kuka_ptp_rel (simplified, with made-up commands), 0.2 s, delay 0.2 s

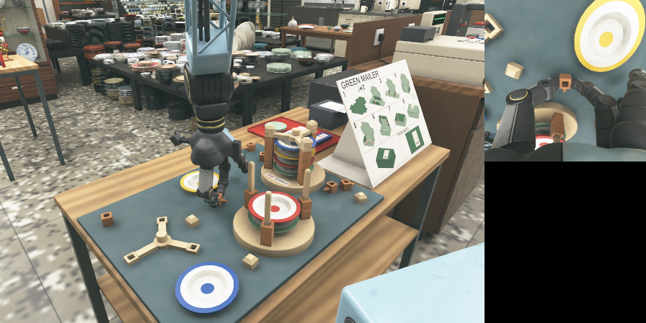R joints -31 51 -18 104 25 27 37, 698 182 41, 4 -4 -100, 77 -64 6, 16, tips 0 -21 175, 30 116 164, 0 18 177, -30 117 163. Torso joints 535. Camera 54 342 480, 83 -29 -47, -33 -94 0

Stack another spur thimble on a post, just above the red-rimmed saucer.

PTP_REL {A1 0.52, A2 -4.54, A3 0.65, A4 2.51, A5 -3.07, A6 1.44, A7 -4.58}
GRIP(1.5)
SET_index({index_x 0.0, index_y -4.1, index_z 2.5})
SET_ring({ring_x 0.0, ring_y -4.5, ring_z 2.8})
